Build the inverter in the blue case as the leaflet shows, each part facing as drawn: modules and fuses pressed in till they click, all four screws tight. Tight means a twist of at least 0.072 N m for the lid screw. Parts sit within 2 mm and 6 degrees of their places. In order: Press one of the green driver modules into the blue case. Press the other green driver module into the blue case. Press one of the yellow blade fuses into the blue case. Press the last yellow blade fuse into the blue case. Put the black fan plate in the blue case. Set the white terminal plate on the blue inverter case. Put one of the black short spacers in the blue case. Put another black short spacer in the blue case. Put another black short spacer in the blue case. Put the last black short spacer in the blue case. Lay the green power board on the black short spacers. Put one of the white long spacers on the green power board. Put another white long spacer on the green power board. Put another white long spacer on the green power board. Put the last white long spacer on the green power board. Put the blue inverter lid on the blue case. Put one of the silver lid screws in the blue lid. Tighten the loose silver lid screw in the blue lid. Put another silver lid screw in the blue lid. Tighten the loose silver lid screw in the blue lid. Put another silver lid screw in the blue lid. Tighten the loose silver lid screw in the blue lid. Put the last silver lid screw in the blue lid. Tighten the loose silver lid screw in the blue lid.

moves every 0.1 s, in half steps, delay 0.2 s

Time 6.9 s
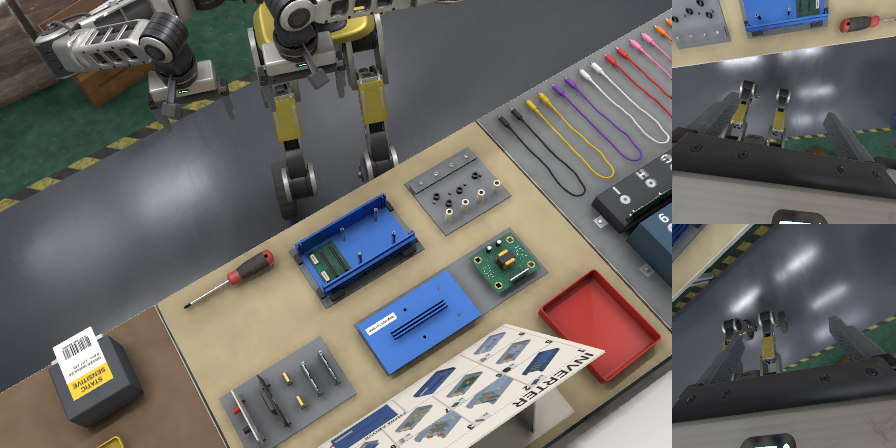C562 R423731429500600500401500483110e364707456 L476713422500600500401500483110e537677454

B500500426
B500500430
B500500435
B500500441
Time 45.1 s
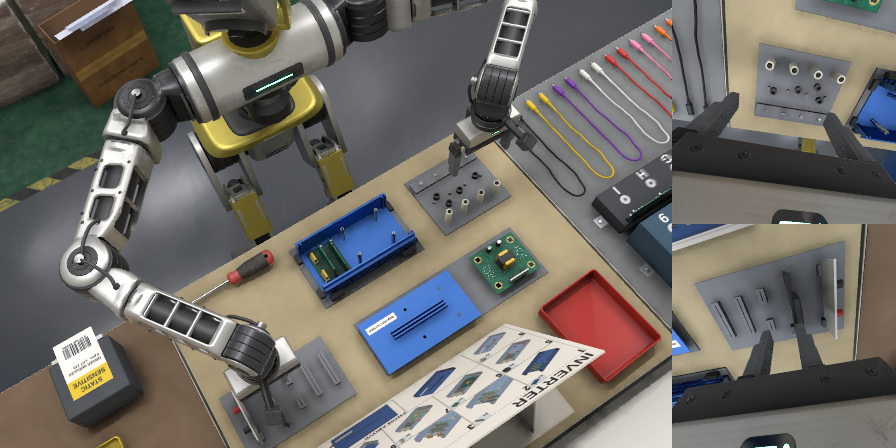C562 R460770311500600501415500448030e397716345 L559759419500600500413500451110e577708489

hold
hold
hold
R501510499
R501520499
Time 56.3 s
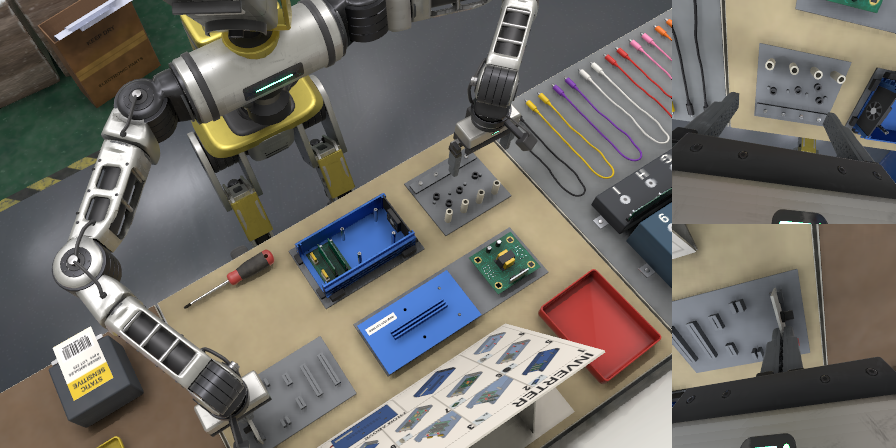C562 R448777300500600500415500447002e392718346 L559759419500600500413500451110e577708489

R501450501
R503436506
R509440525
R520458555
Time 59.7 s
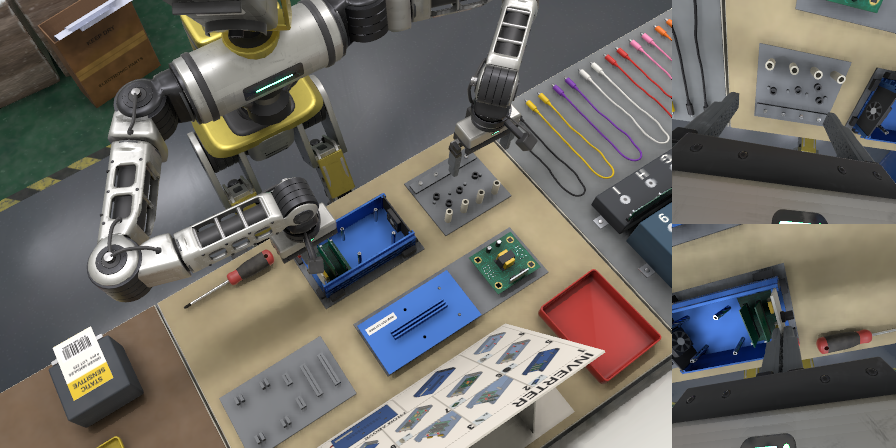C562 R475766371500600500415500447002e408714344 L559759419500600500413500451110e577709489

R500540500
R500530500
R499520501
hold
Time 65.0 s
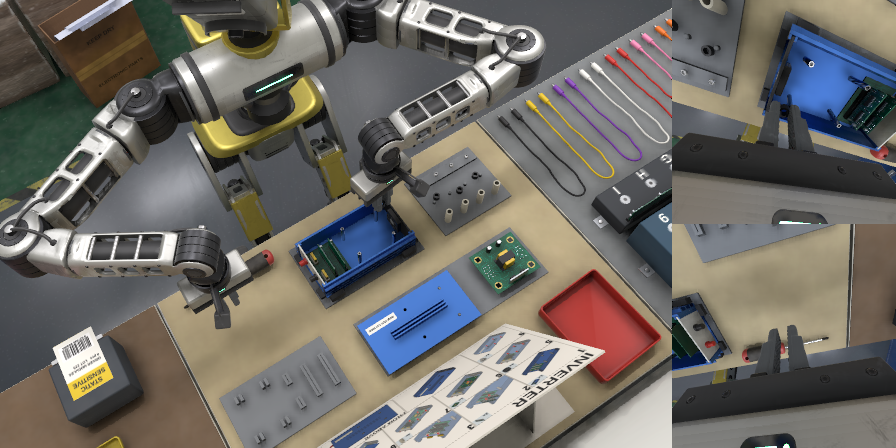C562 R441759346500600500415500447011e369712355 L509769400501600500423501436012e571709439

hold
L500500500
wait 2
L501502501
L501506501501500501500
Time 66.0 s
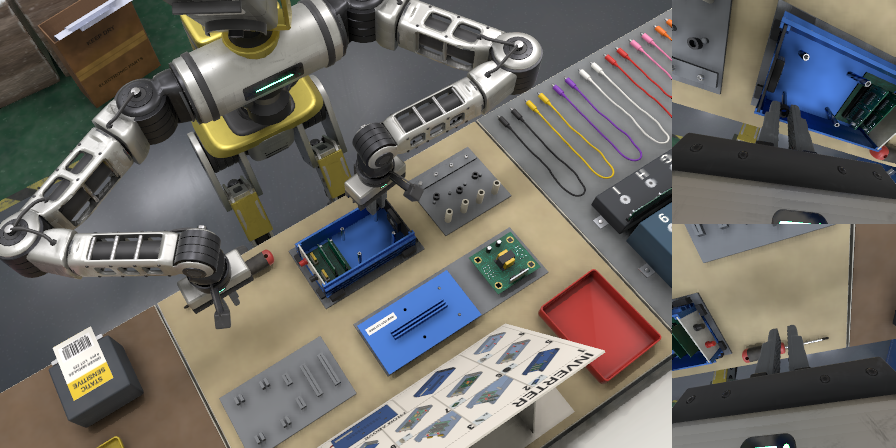C562 R441759346500600500415500447011e369712355 L508771400500600501423500436012e569711437

hold
hold
hold
L500518500
L500536500
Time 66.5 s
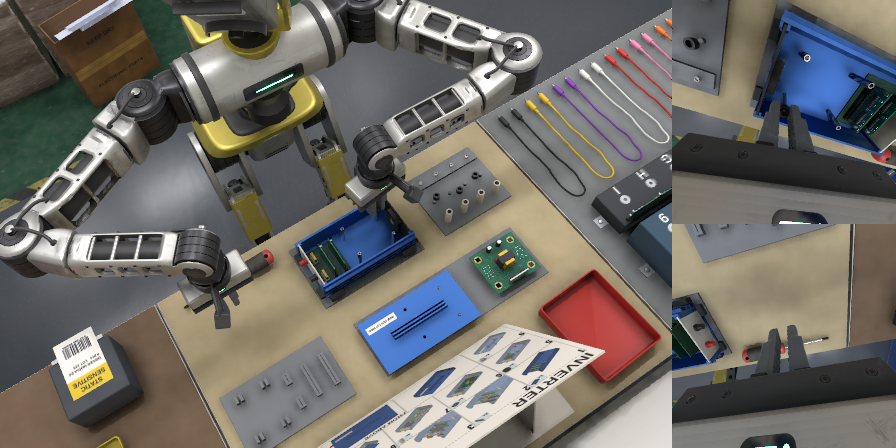C562 R441759346500600500415500447011e369712355 L507773400500600501423500436012e569711437

L500542500
L500540500
L500532500
L500520500
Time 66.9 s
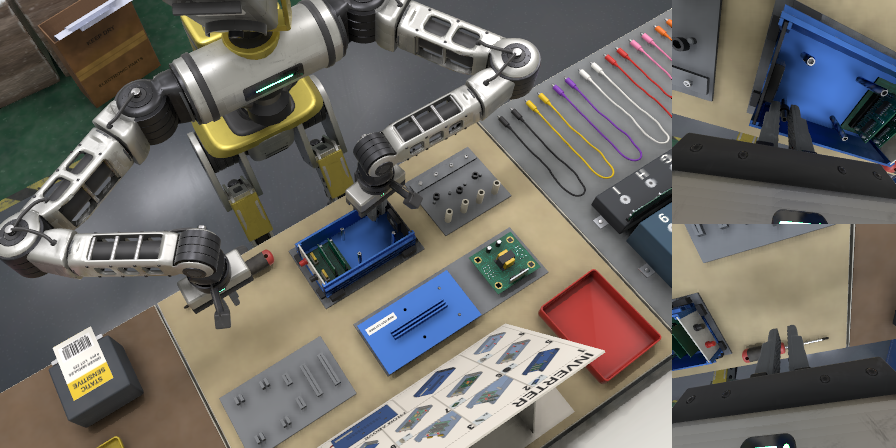C562 R441759346500600500415500447011e369712355 L508779400500600501423500436012e569714436

hold
L500502500
hold
hold
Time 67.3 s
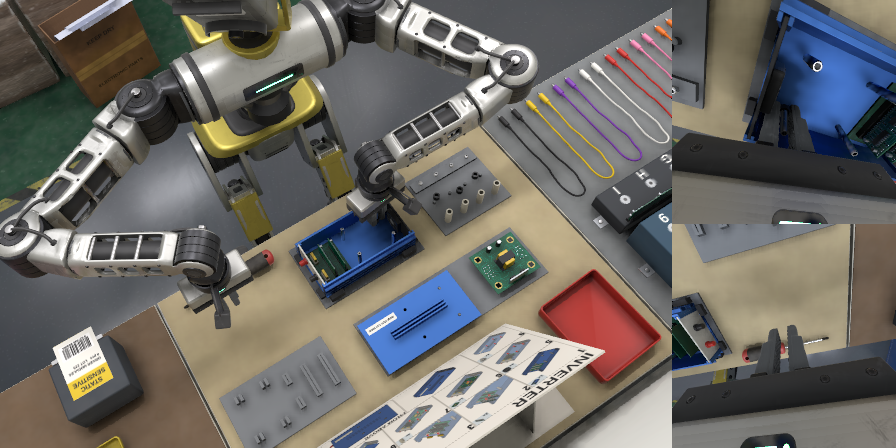C562 R441759346500600500415500447011e369712355 L508784400500600501423500436012e569717436

L500500500500500500514
L500500500500500500507
hold
hold
L500488500
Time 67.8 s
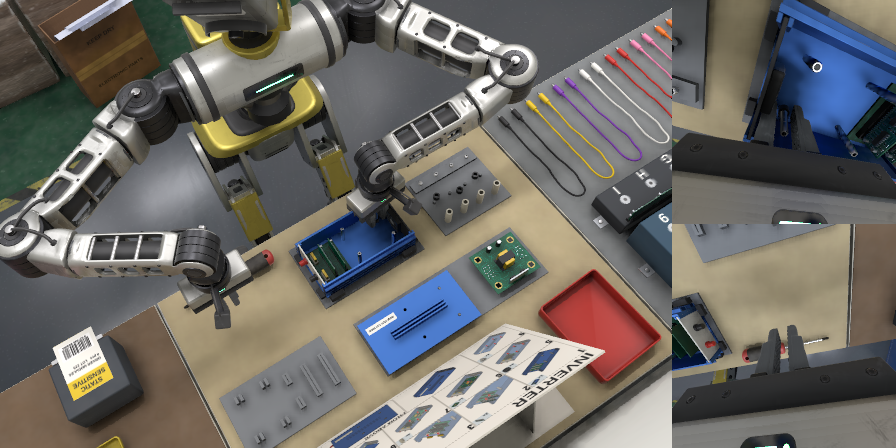C562 R441759346500600500415500447011e369712355 L508784400500600501423500436019e569717436

L500468500
L500446500
L501432501500502500500
L512440505500512500500
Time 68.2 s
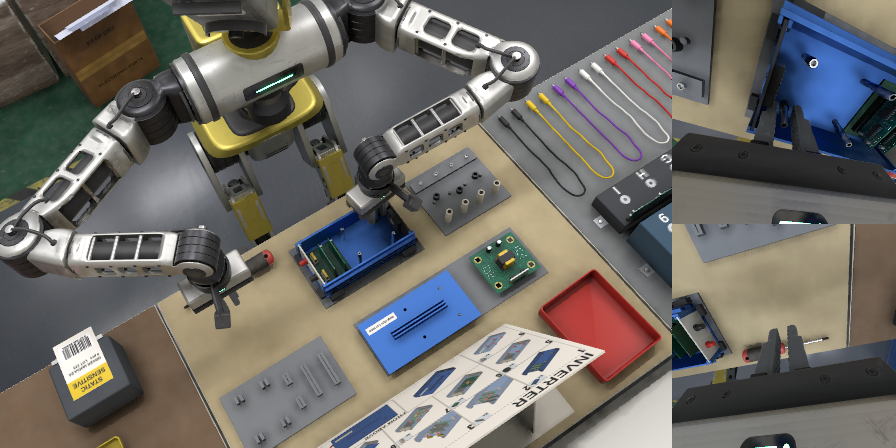C562 R441759346500600500415500447011e369712355 L508779400500600501423500436019e569716436

L529464511500524500500
L539484516500532500500
L543496518500536500500
L543502518500538500500e521498551
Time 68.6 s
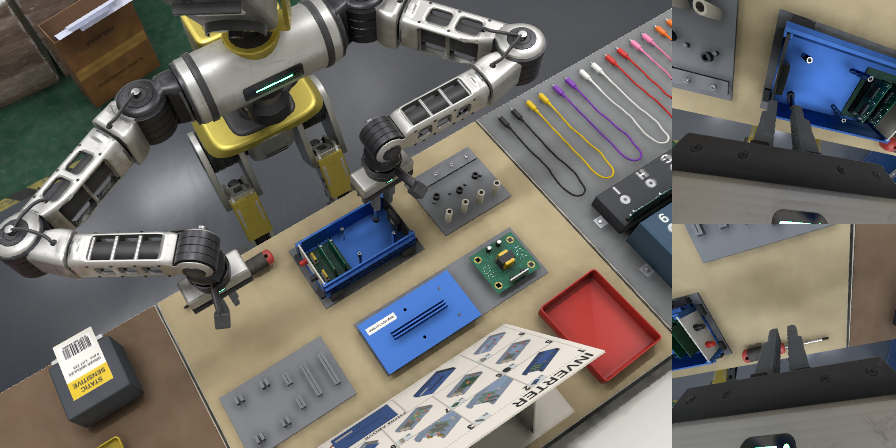C562 R441759346500600500415500447011e369712355 L512768402500600500416500446019e571710440

L543504518500538500500e516496550
Re503500500 L543504518500538500500
L542502516500538500500
L542502516499536499500
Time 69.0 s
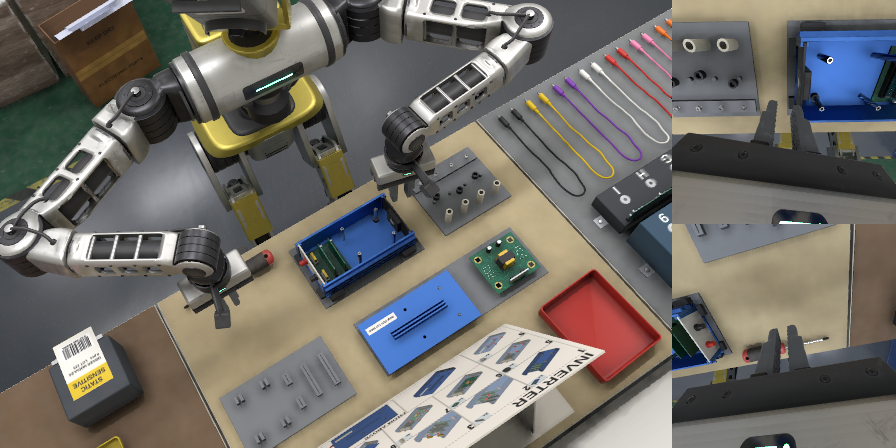C562 R441760346500600500415500447011e369712355 L521769406499600500404499472019e576709451

L543506518499536499500
L543504518500538500500
L543502518501538499500
L539506516501534499500
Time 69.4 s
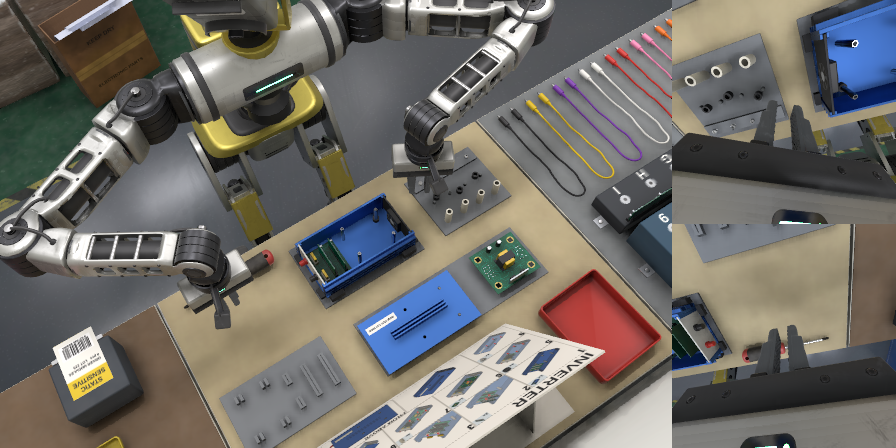C562 R441759346500600500415500447011e369711355 L531769409499600500400499500019e578709462

L533512513500530500500
L524518508499522499500
L512524505499510499500
L504520502
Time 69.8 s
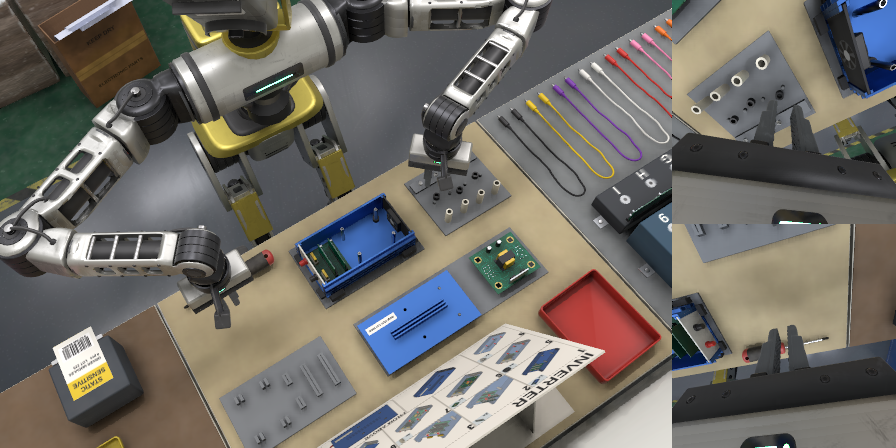C562 R441759346500600500415500447011e369711355 L539771413500600500403500525019e579711472

L501510501
L500502500500500500500
hold
hold
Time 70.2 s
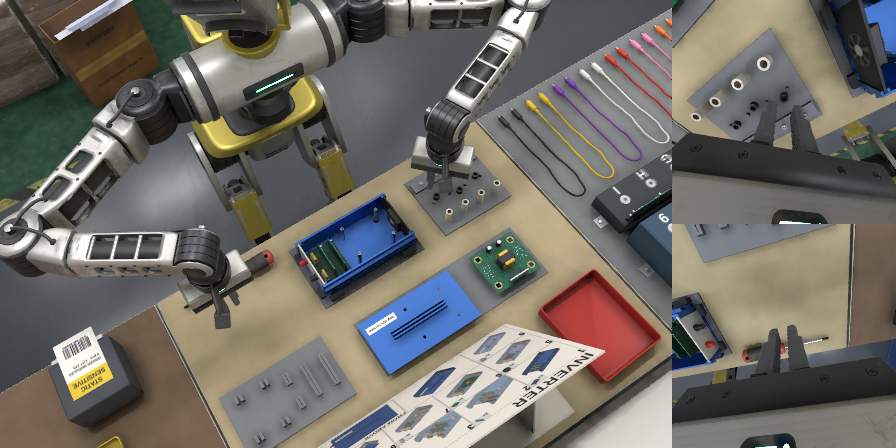C562 R441759346500600500415500447011e369711355 L540775413500600500404500528019e579712473

hold
L500516500
L500534500
L500542500
L500538500
L500526500
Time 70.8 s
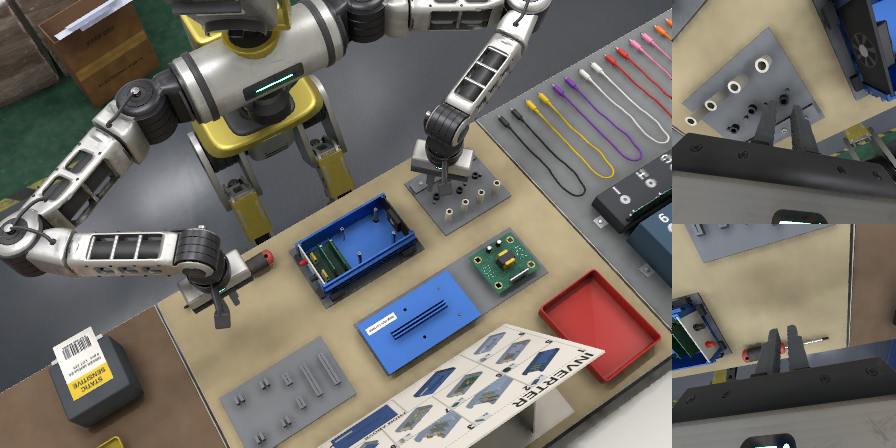C562 R441759346500600500415500447011e369711355 L540778413500600500404500527019e579713473

L500516500
hold
hold
L500500500500500500481
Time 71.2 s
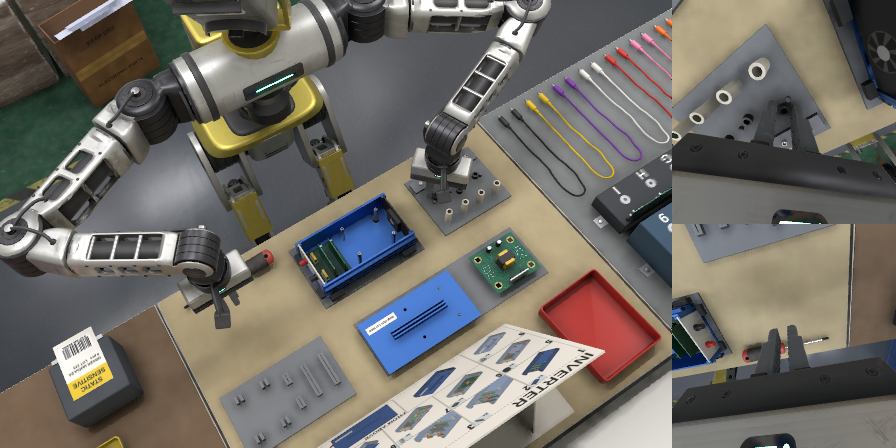C562 R441759346500600500415500447011e369711355 L540784413500600500404500527019e579716472

hold
hold
hold
L500496500
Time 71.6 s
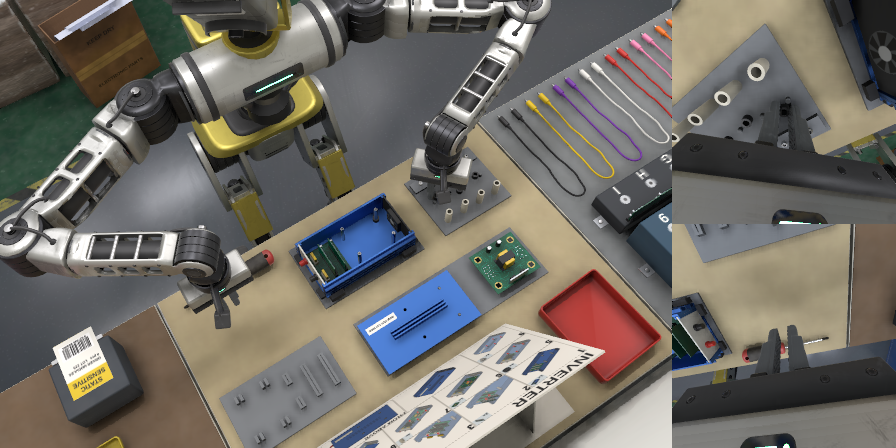C562 R441759346500600500415500447011e369711355 L540785413500600500404500527013e579716472

L500478500
L500458500
L497440497
L493432493500496500500
Re500502500 L480448478501482499500e499474463
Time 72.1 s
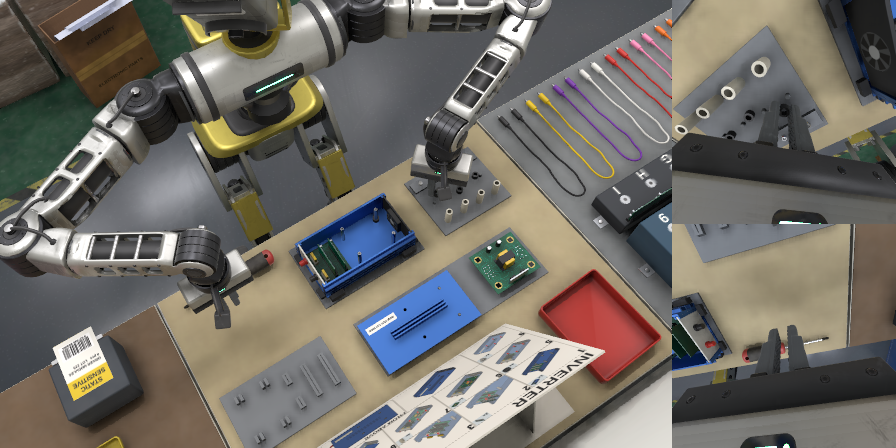C562 R441759346500600500415500447011e369711355 L540780413500600500404500527013e579714473

L465474461503470500500e496482436
L459492451501464501500e491494424
L457498450499464501500e488496430
Re501500501 L456500451499464501500
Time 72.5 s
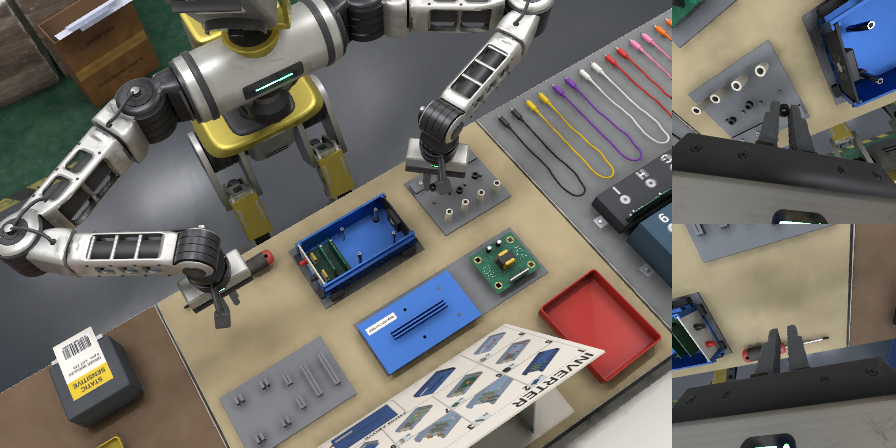C562 R441759346500600500415500447011e369712355 L535769408500600501401500515013e579710465

L457500452500462500500
L459498451500462500500
L460500453500464500500
L463500458500470500500
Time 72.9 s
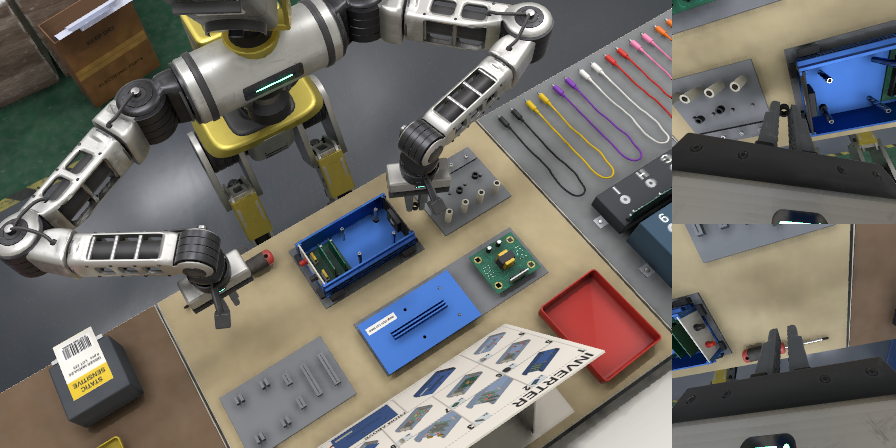C562 R441759346500600500415500447011e369711355 L526769397500600500401500487013e575708450

L469502466499476501500
L479506476497482500500
L488508487499490499500
L495506494500496500500
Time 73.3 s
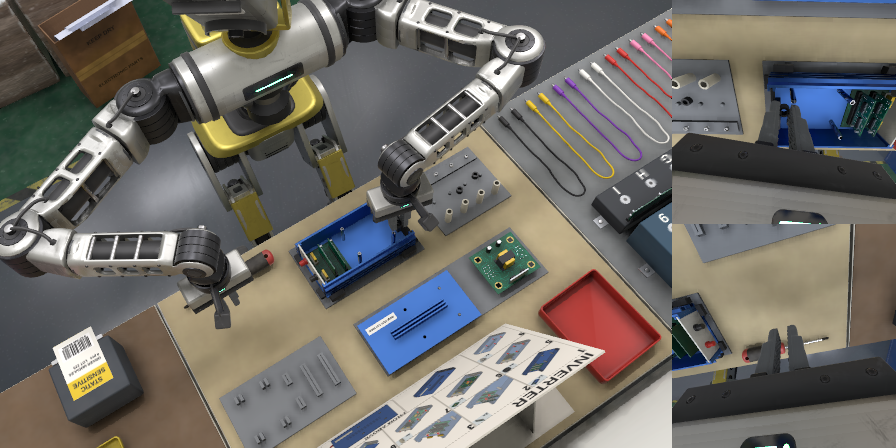C562 R441759346500600500415500447011e369711355 L518769388500600501407500464013e570709438

hold
hold
hold
L501504501
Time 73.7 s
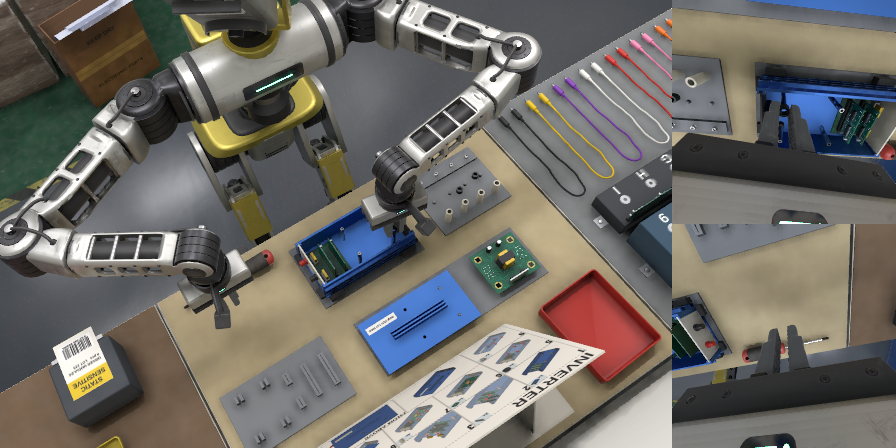C562 R441759346500600500415500447011e369711355 L516770386500600500409500459013e569709435

L501506501
L500508500
L500510500
L500510500
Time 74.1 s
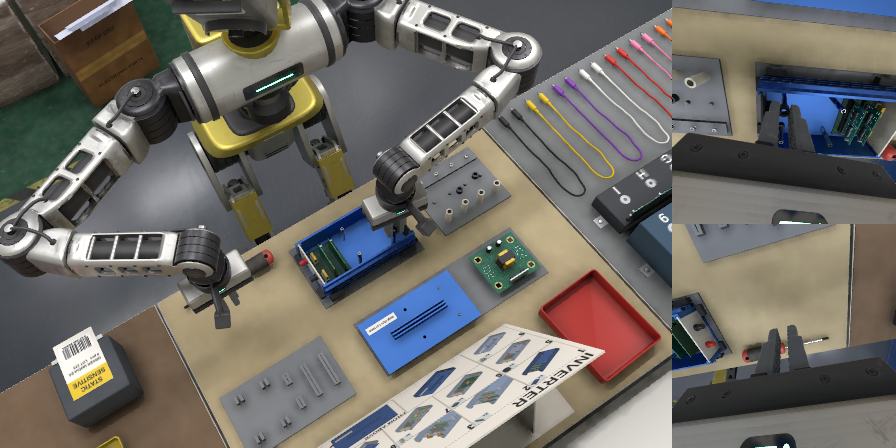C562 R441759346500600500415500447011e369711355 L516771387500600500409500460013e569710436

L500508500
hold
hold
hold
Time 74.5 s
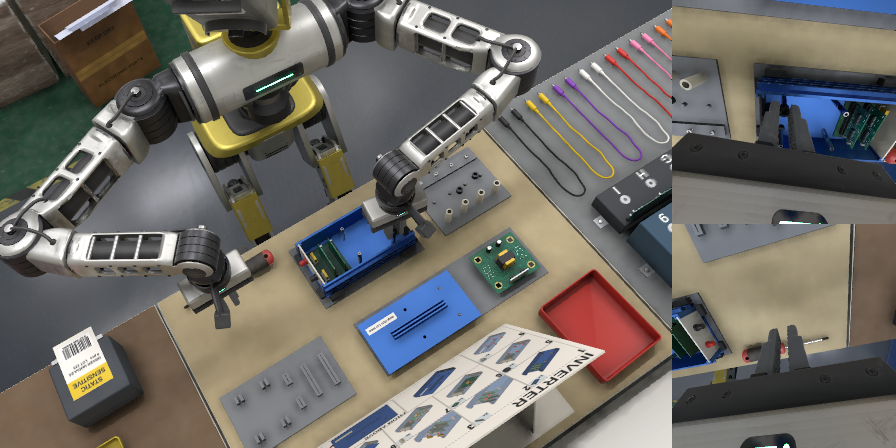C562 R441759346500600500415500447011e369711355 L516773387500600500409500460013e569711435

L500518500
L500536500
L500542500
L500540500
L500532500
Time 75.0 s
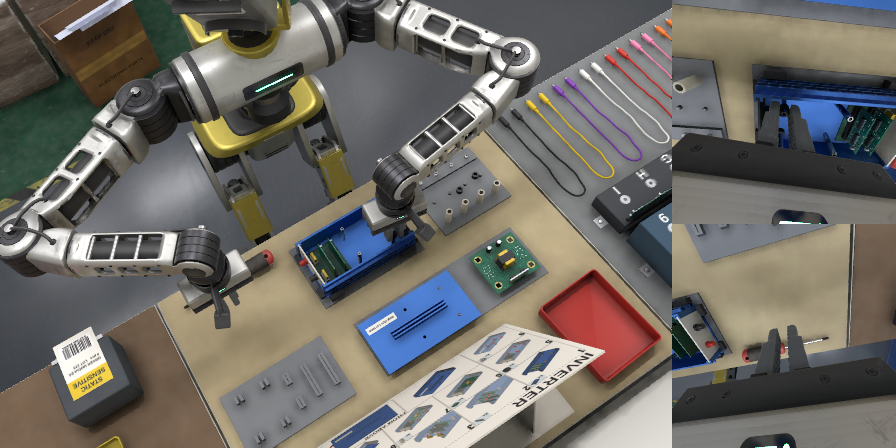C562 R441759346500600500415500447011e369711355 L516777387500600500409500460013e568713435

L500520500
hold
L500502500
hold
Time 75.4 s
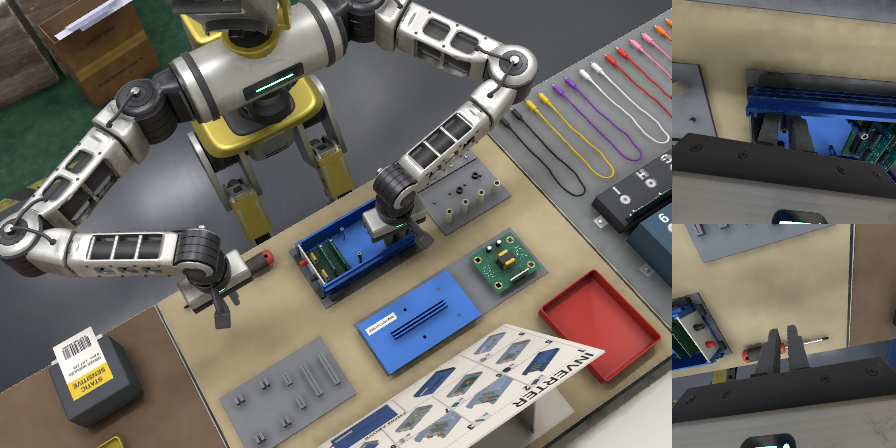C562 R441759346500600500415500447011e369711355 L516784387500600500408500460013e568716435

hold
L500502500500500500514
L500502500500500500506
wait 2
L500488500
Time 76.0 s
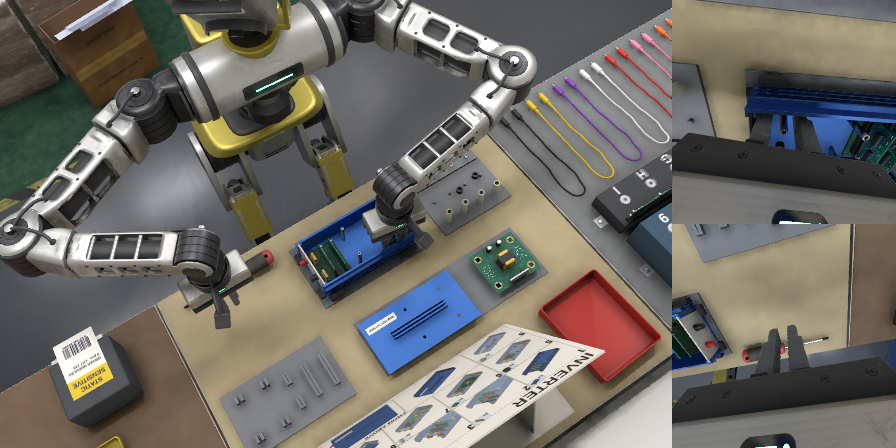C562 R441759346500600500415500447011e369711355 L516784387500600500408500460019e568716435

L500466500
L501444501500498500500
L506430503500496500500
L515438514500488500500
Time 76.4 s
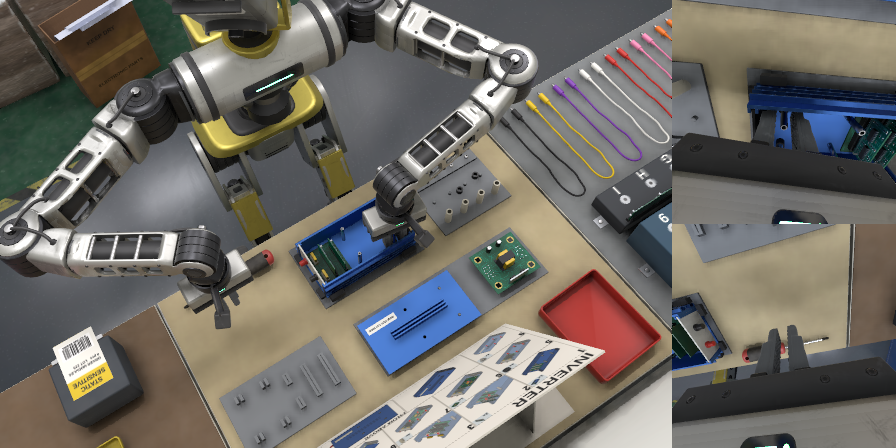C562 R441759346500600500415500447011e369711355 L516782387500600500408500460019e568715435

L530464527500474500500
L542486535501466501500
L546498539501462501500
L546502539501462499500
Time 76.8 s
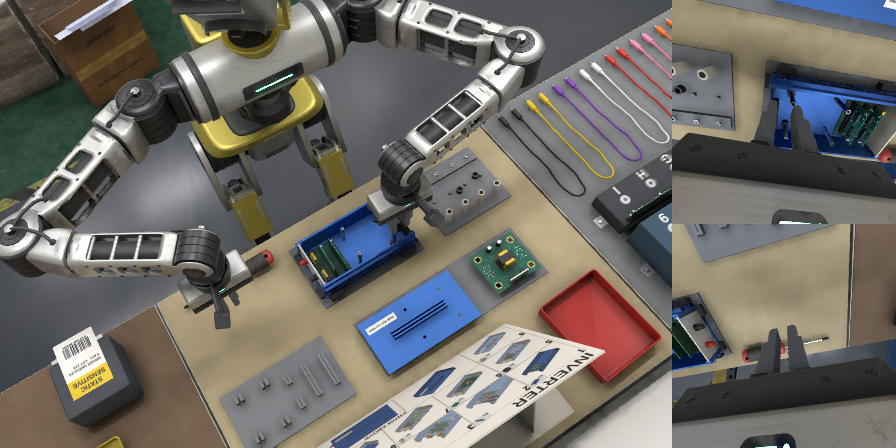C562 R441759346500600500415500447011e369711355 L520768390500600500413500450019e571709440

L545504541501462499500
L545504541500462500500e515494562
L545502541500462500500
L546500539500462500500
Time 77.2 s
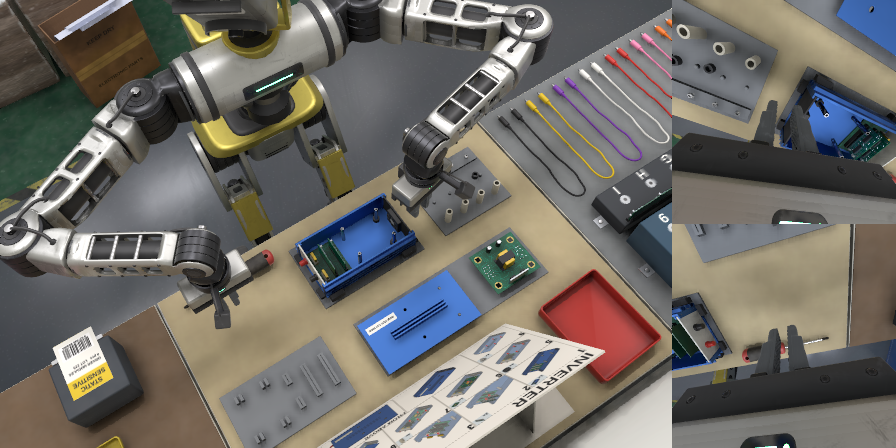C562 R441759346500600500415500447011e369711355 L530768398500600500431500427019e576710453

L546502539500462500500
L546502539501464499500
L545502541501464499500
L545502541500462500500
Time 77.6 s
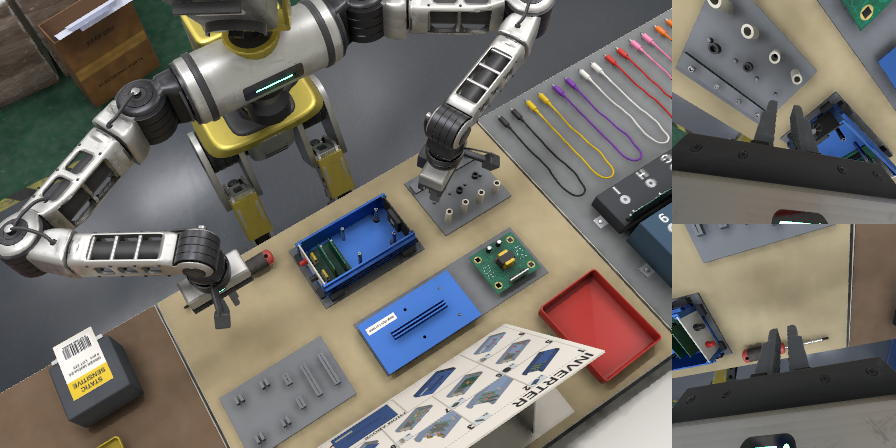C562 R441759346500600500415500447011e369712355 L540769407500600500455499410019e579710468

L546502539500462500500
L546502539500462500500
L546504539500462500500
L542506538501466499500
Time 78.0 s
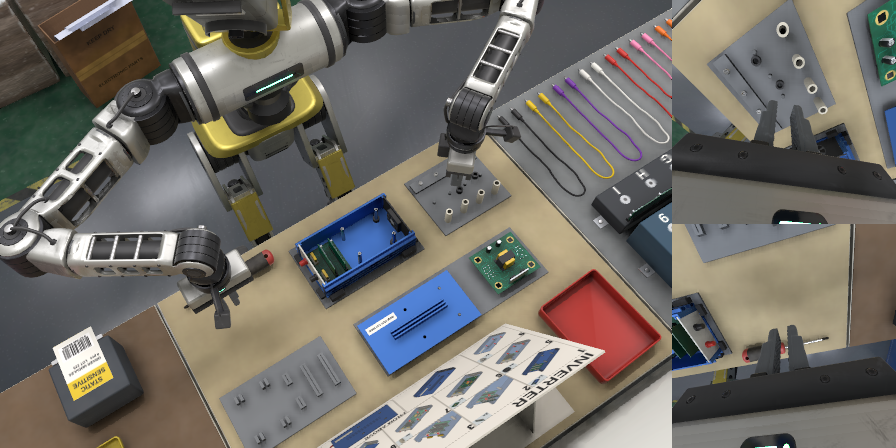C562 R441759346500600500415500447011e369712355 L550769416500600500483500402019e579711482

L537510532501470499500
L526518523500478500500
L512524511500490500500
L506522503
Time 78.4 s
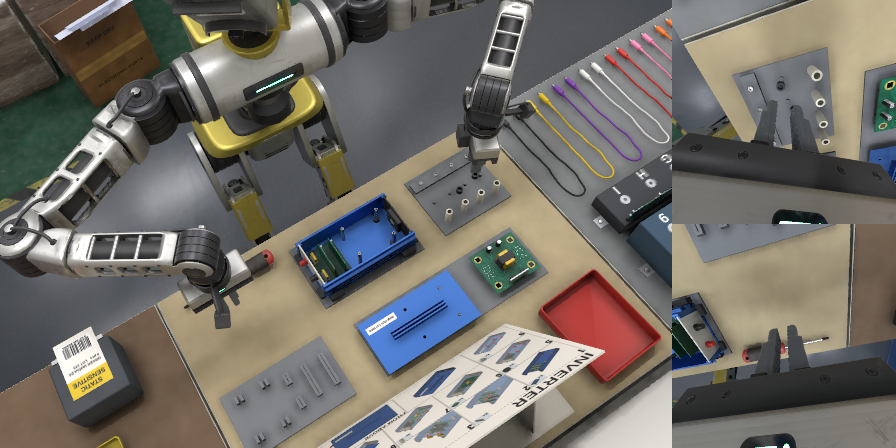C562 R441759346500600500415500447011e369712355 L559771424500600500509500400019e576712494

L501510499500500500500
hold
hold
L499518501
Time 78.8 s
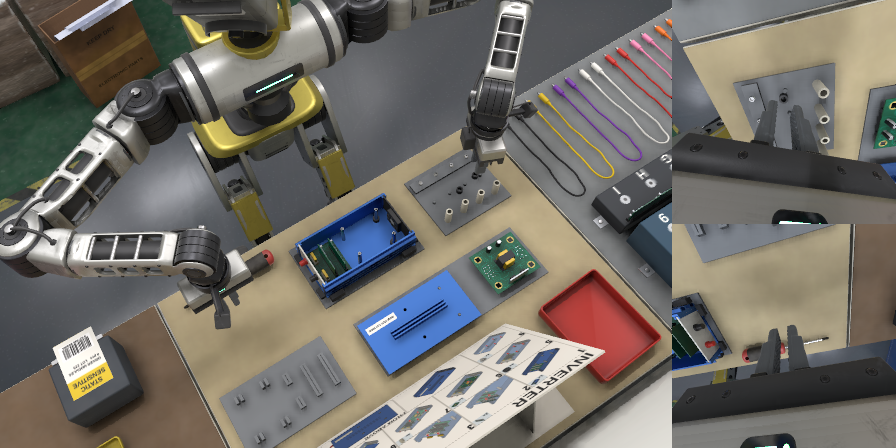C562 R441759346500600500415500447011e369712355 L561775425500600500514500401019e576713496

L499534501
L500540500
L500538500
L499528499
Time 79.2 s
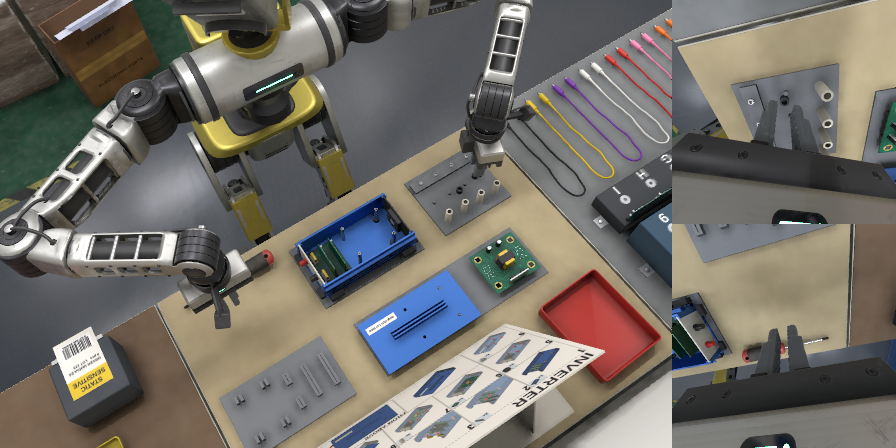C562 R441759346500600500415500447011e369712355 L561778425500600500514500401019e576713495

L500518500
hold
hold
hold
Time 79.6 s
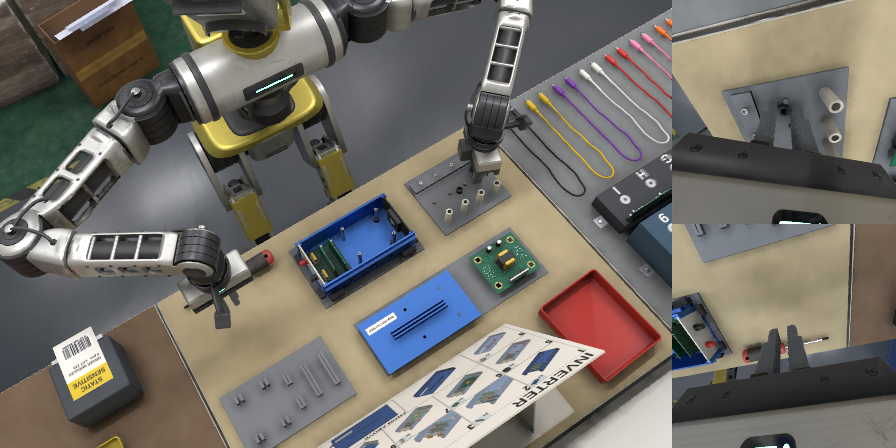C562 R441759346500600500415500447011e369712355 L561785425500600500514500401019e576714494

L499500499500500500481
hold
L500500500
hold
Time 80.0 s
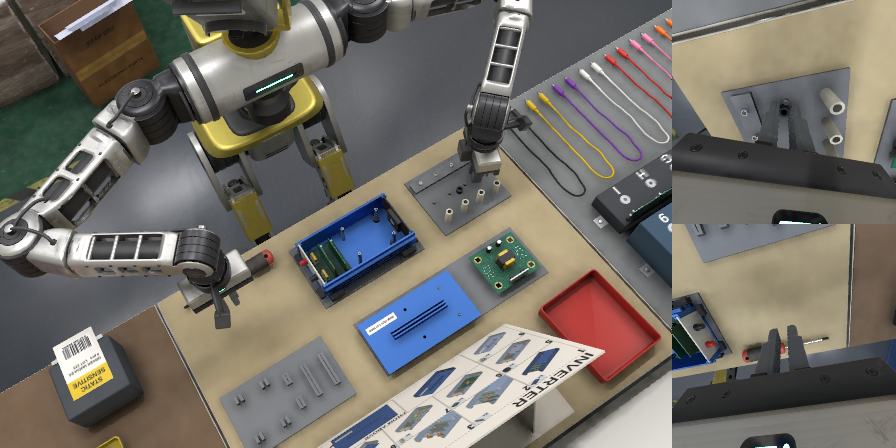C562 R441759346500600500415500447011e369712355 L561785425500600500514500401013e576714494

L500488500
L500466500
L499446499
L496432496500502500500
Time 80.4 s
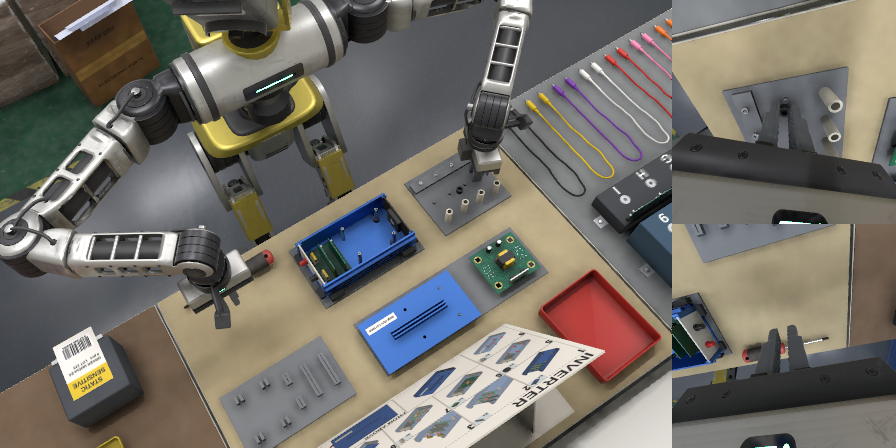C562 R441759346500600500415500447011e369712355 L561783425500600500514500401013e576714494

Re499500499 L480440483500512500500e507482481
L454462464500524500500
L438484449501534499500
L431496444500538500500
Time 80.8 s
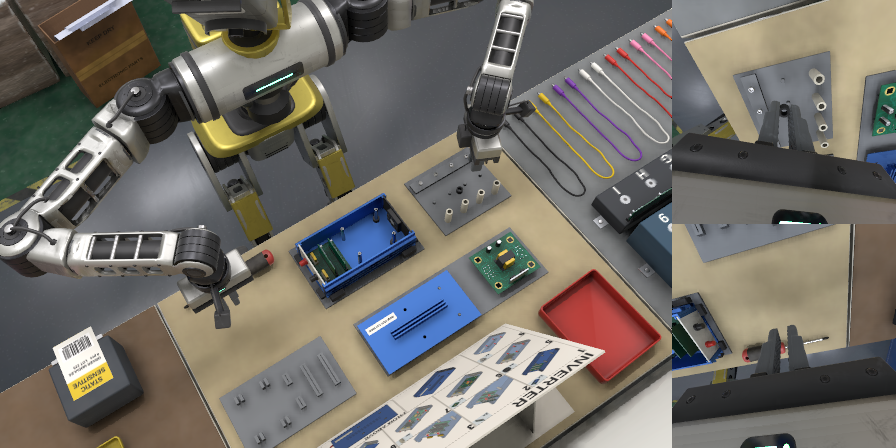C562 R441759346500600500415500447011e369712355 L557770423500600499507499400013e576712494

L429498443500538500500e508492407
L429500443500538500500e502492404
L429500443499538501500e492496402
Re499494499 L431500444500536503500e488496409
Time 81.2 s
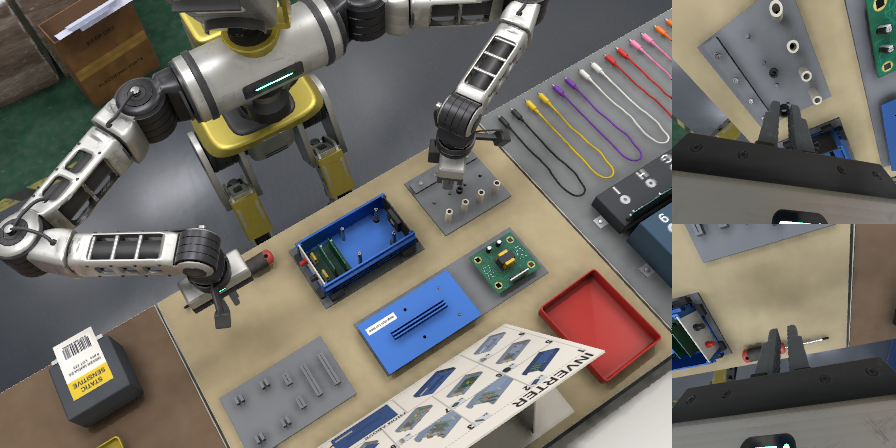C562 R441759346500600500415500447011e369712355 L542769410501600500479500402013e579710475

L431498444500536500500e480494403
L431500444500538500500e472496407
L431502444499538501500
L431500444499538501500
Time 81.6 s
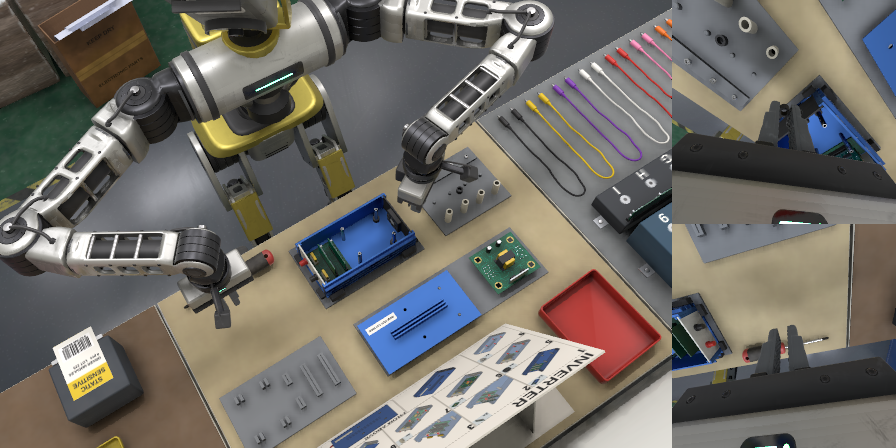C562 R441759346500600500415500447011e369710355 L527768398501600501452501412013e576709453

L431498444499536501500
L431500444500536500500
L436500447500534500500
L444500456499530501500
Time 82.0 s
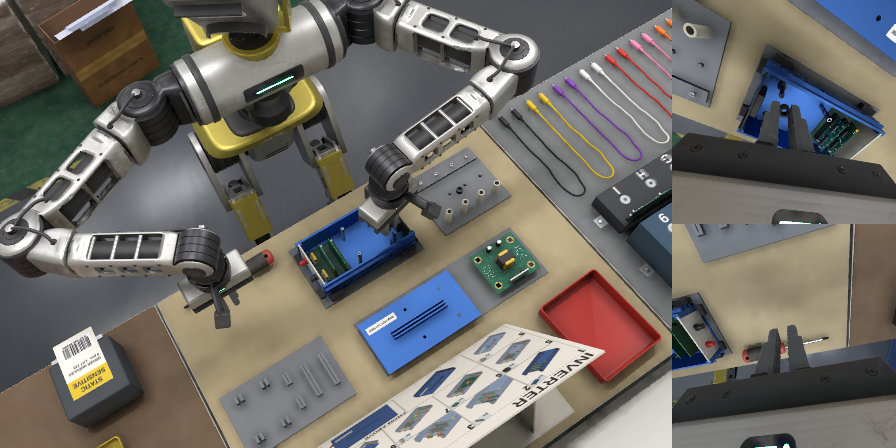C562 R441759346500600500415500447011e369712355 L511769386500600500429500429013e568709434

L459502467499524501500
L474508477499514501500
L486508488500506500500
hold
